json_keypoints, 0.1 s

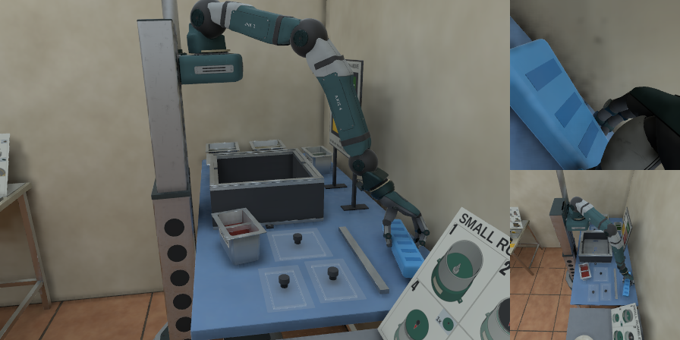R 503 -427 824, -15 -32 -94, 95 -29 -5, 49, tips 16 14 124, 24 78 125, 7 78 125. Base. Camera -16 -1263 1326, 15 94 -30, 99 -17 -4
{"arm": {"points": [520.5, -388.4, 936.2, 469.9, -416.4, 825.5, 536.1, -436.9, 822.1], "thumb": [15.7, 14.0, 124.4], "index": [24.3, 78.3, 125.4], "middle": [6.8, 78.4, 125.0]}, "base": [0.0, 0.0, 0.000]}

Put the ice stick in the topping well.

{"arm": {"points": [520.8, -388.1, 969.6, 477.4, -418.2, 858.5, 529.3, -434.2, 855.8], "thumb": [17.2, 41.0, 119.1], "index": [22.8, 64.6, 123.3], "middle": [6.2, 65.3, 121.8]}}
